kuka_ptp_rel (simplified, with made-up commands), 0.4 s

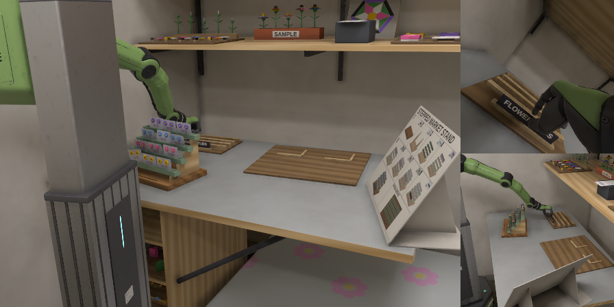R joints -55 58 43 -28 140, -106 -812 51, -18 -34 -92, -21 -90 37, 0, tips 20 36 124, 21 60 125, 6 34 78, -10 33 67. Torso joints 770. Base. Camera -697 947 559, 23 -93 -30, -97 -23 -3

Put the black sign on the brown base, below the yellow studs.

PTP_REL {A1 3.40, A2 -1.28, A3 -2.81, A4 1.26, A5 -3.29}
